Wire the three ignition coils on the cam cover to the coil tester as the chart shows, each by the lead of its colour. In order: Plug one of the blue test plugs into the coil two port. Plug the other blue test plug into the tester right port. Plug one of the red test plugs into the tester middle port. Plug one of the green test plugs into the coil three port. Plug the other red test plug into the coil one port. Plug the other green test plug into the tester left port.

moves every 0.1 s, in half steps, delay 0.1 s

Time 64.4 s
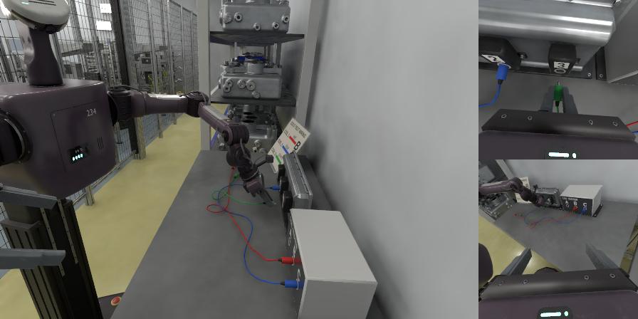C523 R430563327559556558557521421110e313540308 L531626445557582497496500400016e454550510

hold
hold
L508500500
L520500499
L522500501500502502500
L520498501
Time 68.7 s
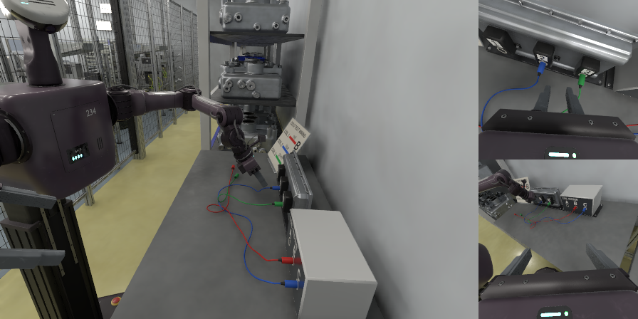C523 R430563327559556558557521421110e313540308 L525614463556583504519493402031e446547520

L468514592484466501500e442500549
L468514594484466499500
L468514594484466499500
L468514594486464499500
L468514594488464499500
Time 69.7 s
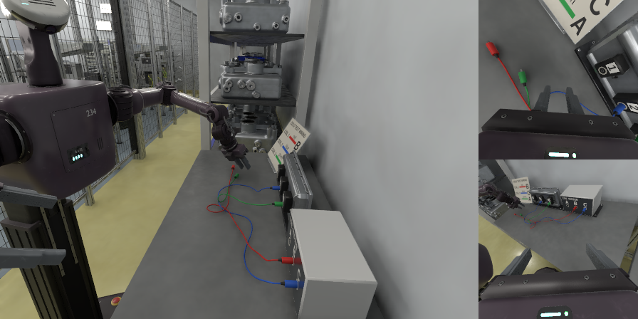C523 R430563327559556558557521421110e313540307 L508623515549584524576473440031e415546540

L470510584506464508500
L470510580510464510500
L469510574513466511500
L469510570513466513500
L471512567513466513500
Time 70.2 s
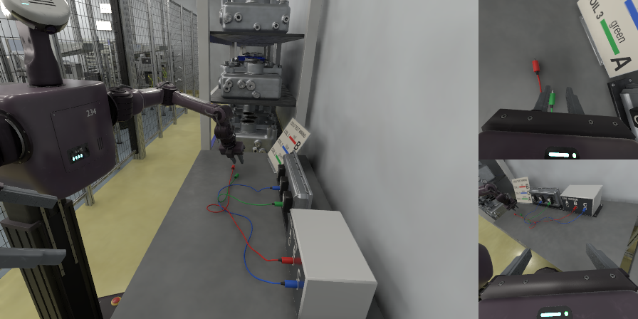C523 R430563327559556558557521421110e313540307 L500626537529585544593485468031e416546539

L471518563511468516500
L473522557511472516500
L480522543509480512500e535504484
L485516527506488508500
L493506512504494504500
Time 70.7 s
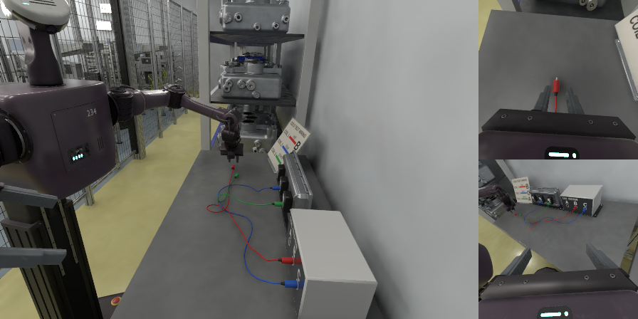C523 R430563327559556558557521421110e313540307 L494632553506582557600499491031e425548536

hold
L498498498500500500500
hold
hold
hold
hold
L498498498
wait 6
L498512504
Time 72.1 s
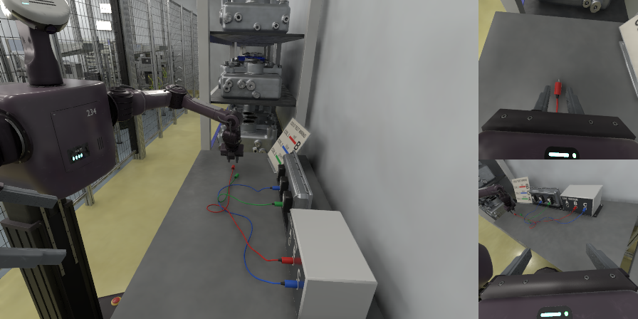C523 R430563327559556558557521421110e313540308 L494633553504582558600500493031e426548535

L498526510498502500500
L499534514
L499534514
L498530510
L498522506
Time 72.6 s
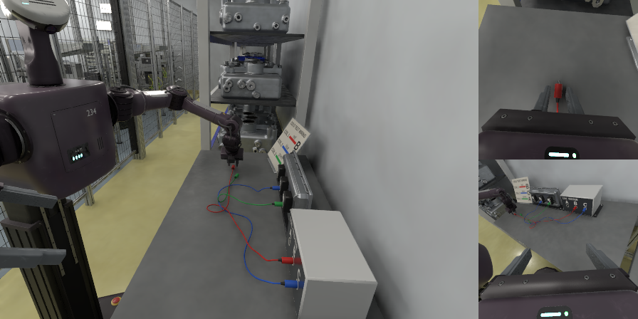C523 R430563327559556558557521421110e313540308 L494640556504582557600500492031e427550534

L498512504
hold
hold
L498498498500502500469
hold
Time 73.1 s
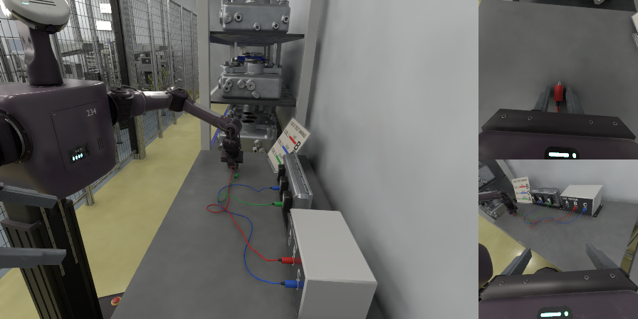C523 R430563327559556558557521421110e313540308 L494643557504582557600500492031e428551534

hold
hold
hold
hold
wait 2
L500482496
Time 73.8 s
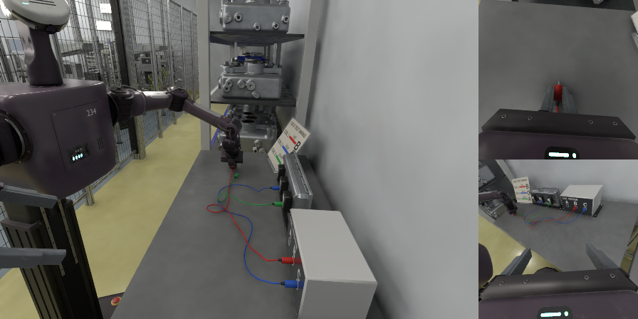C523 R430563327559556558557521421110e313540308 L494643557505582557600500491015e427551534

L502464492
L507442484500506496500
L513428475498514494500
L517442469496526492500
L518464467494534492500
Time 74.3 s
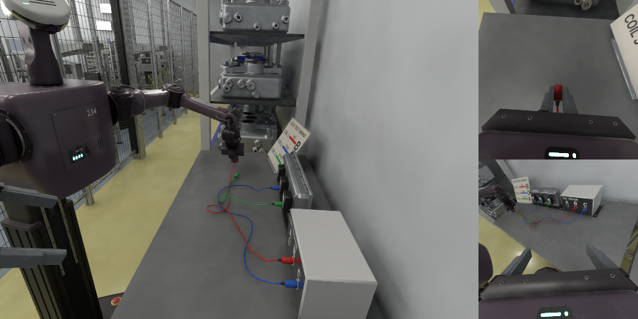C523 R430563327559556558557521421110e313540308 L497630552512583555599497483015e424548536

L520480467496536492500
L522488465496536492500
L522492465498538496500
L520490463498538498500
L518490463500538498500
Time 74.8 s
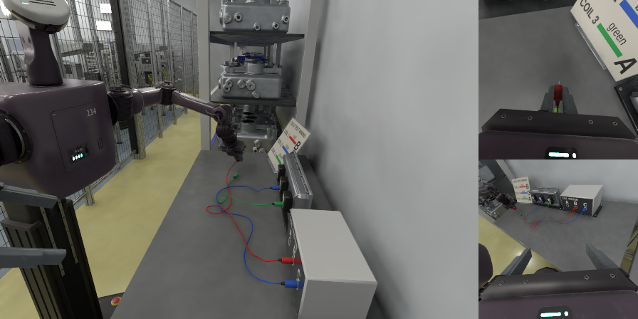C523 R430563327559556558557521421110e313540307 L503626543534583544586491450015e414546540

L518490461502538500500
L518490459504538502500
L522490457506538504500
L524488455506538504500
L524488453506536504500
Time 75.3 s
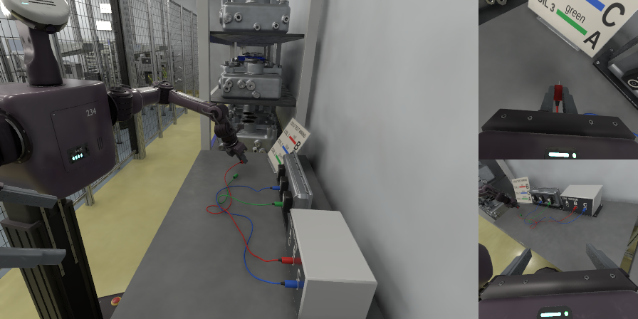C523 R430563327559556558557521421110e313540307 L509624532546583532563495422015e411545541

L524486449506536502500
L525486445506538502500
L527486439504538502500
L533486436504536500500
L539492440502538498500
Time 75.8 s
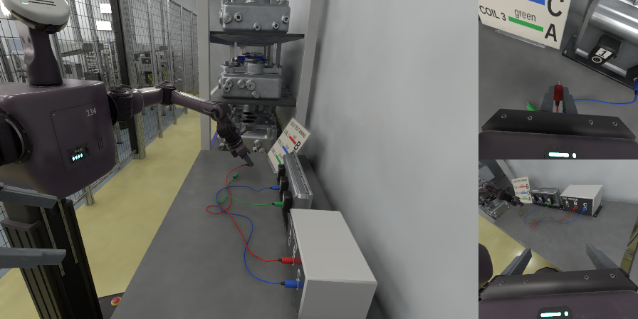C523 R430563327559556558557521421110e313540307 L516620516553583518531501405015e415546540

L547504446500538500500
L554518457498534500500
L557528471498530498500e545504482
L545526486498522498500
L532516496498512498500
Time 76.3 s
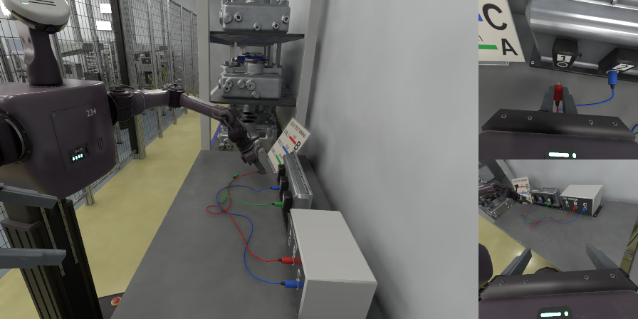C523 R430563327559556558557521421110e313540307 L531625504557582500500501400015e425548536

L512512499498506498500
L502502500
hold
hold
hold
hold
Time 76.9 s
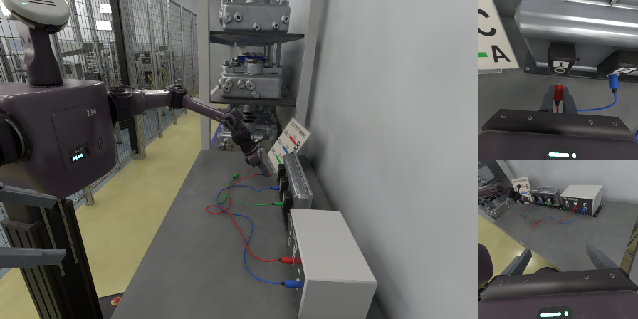C523 R430563327559556558557521421110e313540308 L534627504558582497495499400015e428548534

hold
hold
L508498500502500502500
L518498499
L524496499
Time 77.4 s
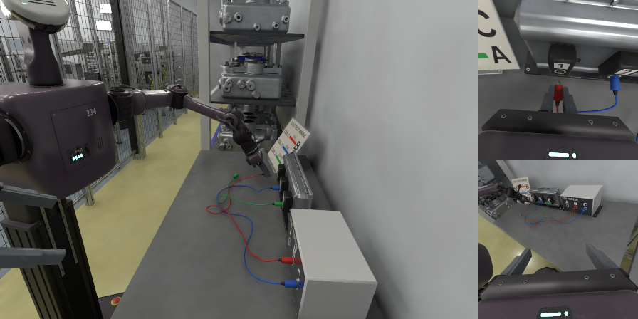C523 R430563327559556558557521421110e313540308 L536627504557582498495500400015e429548534

L522496499
L516498499
L510498500
L508498500
L512498501
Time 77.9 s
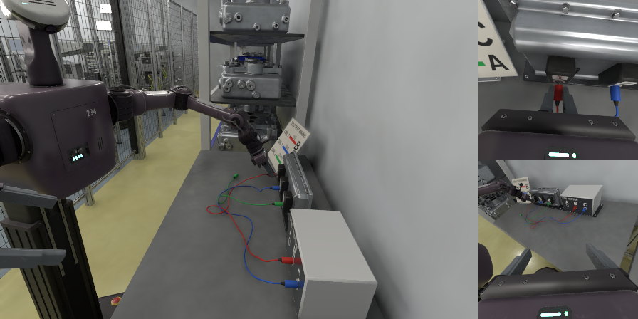C523 R430563327559556558557521421110e313540308 L540627504556583498495500400015e433549531

L514498501
L518498501
L520498501
L522498501
hold
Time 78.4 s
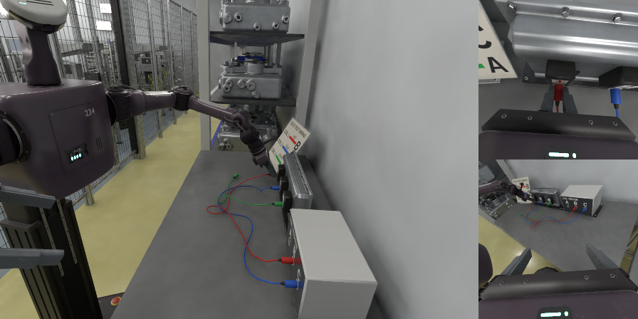C523 R430563327559556558557521421110e313540307 L542627504556583498495500400015e436549529

hold
L504498502
L496498502
L494498500
L494496500
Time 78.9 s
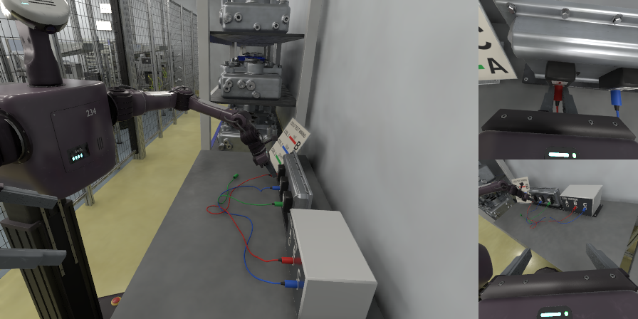C523 R431563327559556558557521421110e313540307 L542627504556583498495500400015e435549530

hold
hold
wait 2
L494496500500500500516
hold
hold
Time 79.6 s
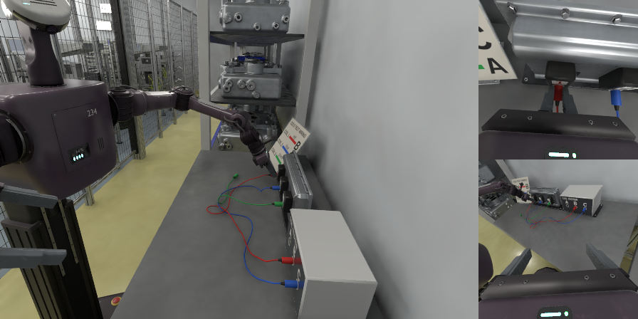C523 R430563327559556558557521421110e313540308 L542627504557582498495500400015e434549530

hold
hold
hold
hold
L498500500
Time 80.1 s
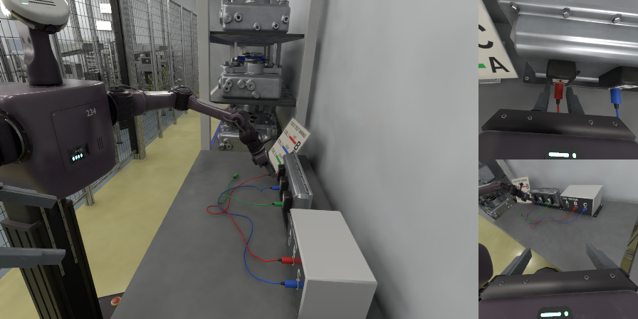C523 R430563327559556558557521421110e313540308 L542626504557582498495500400031e434549530

hold
hold
hold
L490484500
L480468501
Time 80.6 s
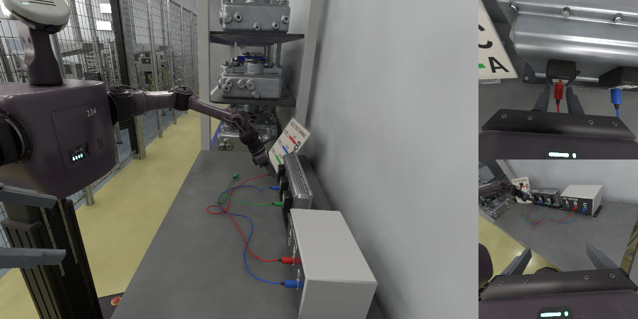C523 R430563327559556558557521421110e313540308 L542626504557582498495500400031e434549530

L464444504502496500500
L448432508504490500500
L441446519504478500500
L443470527504468500500
L447490531502464500500
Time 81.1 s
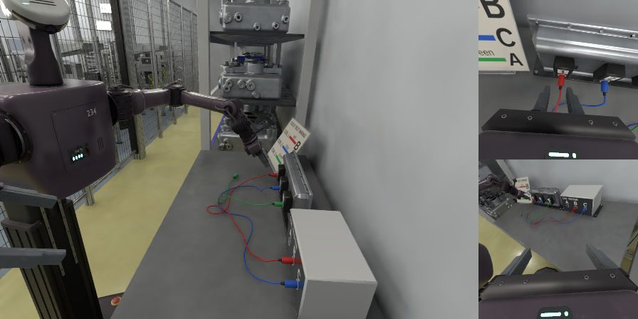C523 R430563327559556558557521421110e313540308 L531614506557582504504502400031e425546536

L451502530498462500500
L451506528492462500500
L449504526486464499500
L449504526484466497500
L451504526484466497500
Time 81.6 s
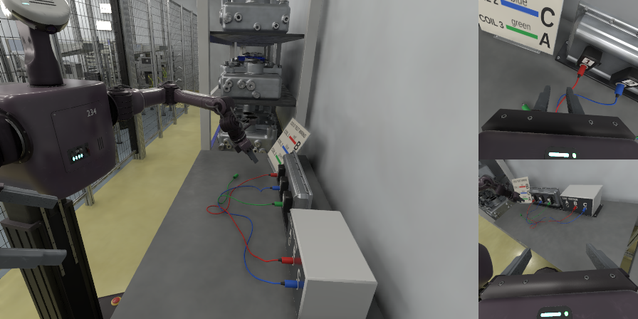C523 R430563327559556558557521421110e313540307 L518613514553583519538497408031e417545539

L453506526486464497500
L453512526490464496500
L455522524494464498500
L459530524500464502500
L465540522506464504500
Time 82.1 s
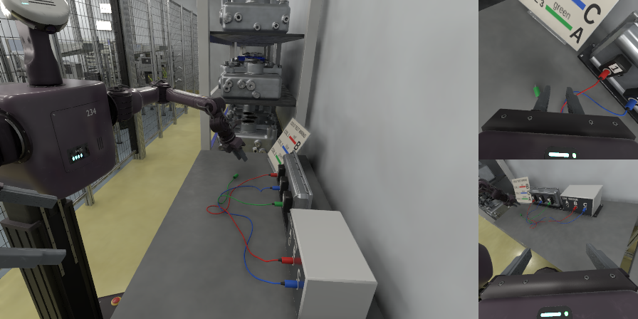C523 R430563327559556558557521421110e313540307 L505617522548584527567486427031e409545541

L471548517508464508500
L475552515510466510500
L481548513514470509500
L484534509512478507500
L488520505508488506500e537504482
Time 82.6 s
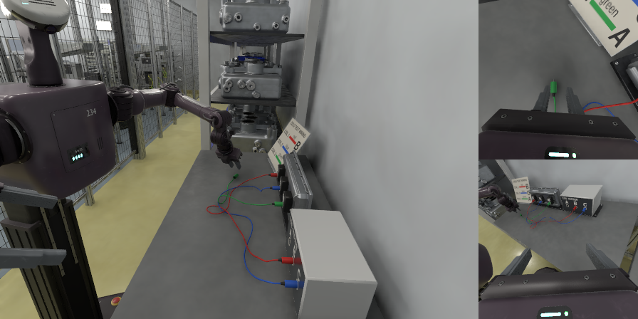C523 R430563327559556558557521421110e313540307 L497630527530583547587496452031e422548537

L492508502504494502500
hold
hold
hold
hold
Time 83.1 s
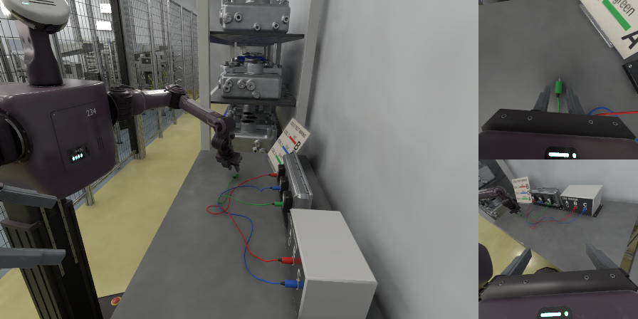C523 R430563327559556558557521421110e313540308 L496633527525582552590500457031e426548535

hold
hold
L500506504
L502516508498500502500
L505526512
L507530514
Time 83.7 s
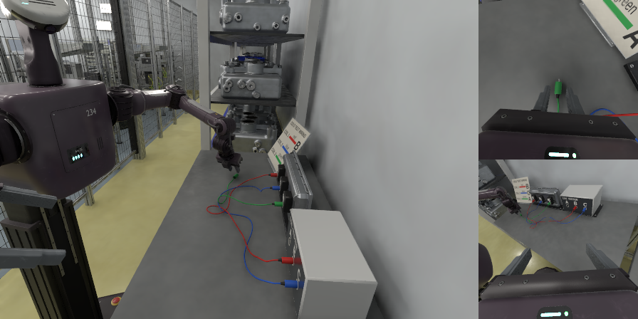C523 R430563327559556558557521421110e313540308 L497634528524582552590500457031e427549535

L505528512
L502524510
L500520506
L500514504
L498508502
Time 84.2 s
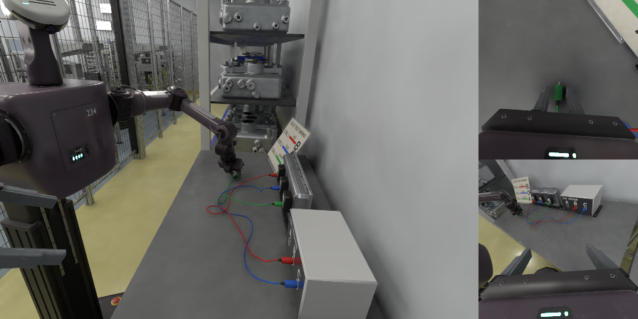C523 R430563327559556558557521421110e313540308 L498642531524582552590500457031e428550534

L498502500
hold
L498498500500500500469
hold
hold
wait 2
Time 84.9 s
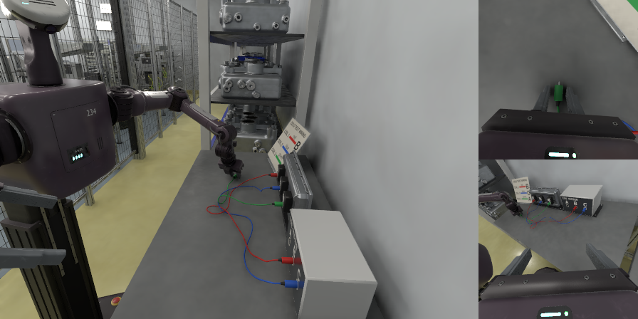C523 R430563327559556558557521421110e313540308 L498643531524582552590501457026e428551534

hold
hold
hold
L500482496
L500462490
L501438480498502498500
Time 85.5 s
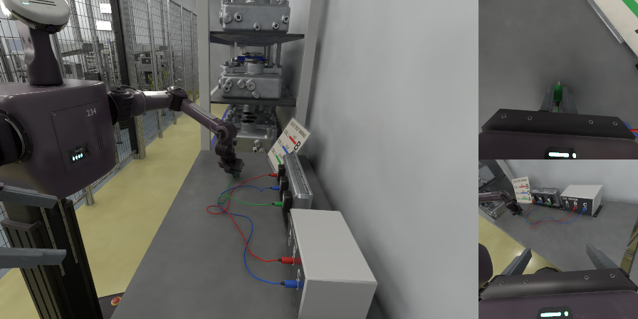C523 R430563327559556558557521421110e313540308 L499641531524582551590500457015e428550534

L504420466496506496500
L507422438492516494500
L512436413488524491500
L515446401483528489500
L517452397481530489500
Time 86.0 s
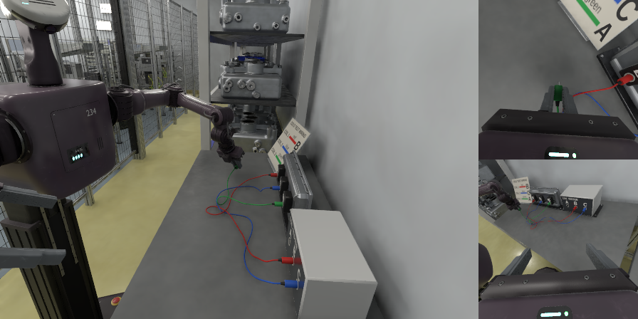C523 R430563327559556558557521421110e313540308 L501622514536584540583491445015e425547536

L517454393482532491500
L515454393484530493500
L515456393484530495500e523490489
L515460391484530495500e525488483
L513466389488530497500
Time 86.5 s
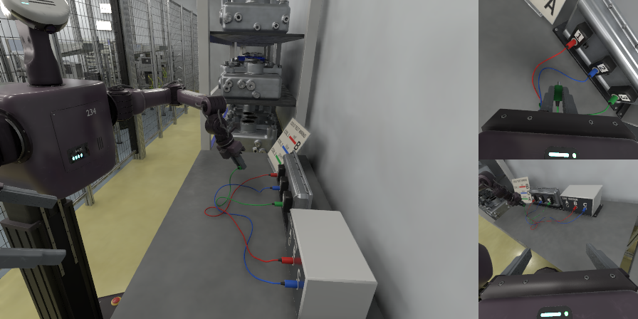C523 R430563327559556558557521421110e313540307 L506610485550585514563475426015e427545535

L511474389490530496500
L513480387494528498500
L513488387496528498500
L511496389500528498500
L511502391504526498500e565496437
